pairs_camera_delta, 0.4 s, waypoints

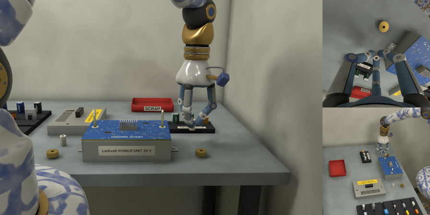R 77 32 677, -2 97 26, -100 -1 -5, 9, tips 0 -12 146, 10 6 147, -12 7 146. Base. Camera 274, 2 -96 -26

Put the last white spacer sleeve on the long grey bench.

position x=+5 y=+40 z=+12 rotation rx=+0.3 ry=+0.1 rz=-0.4 grip=-9 thumb thumb_x=+0 thumb_y=+7 thumb_z=-3 index index_x=-9 index_y=-5 index_z=-5 middle middle_x=+9 middle_y=-4 middle_z=-4 | base forward=+0 left=+0 turn_left=+0.0
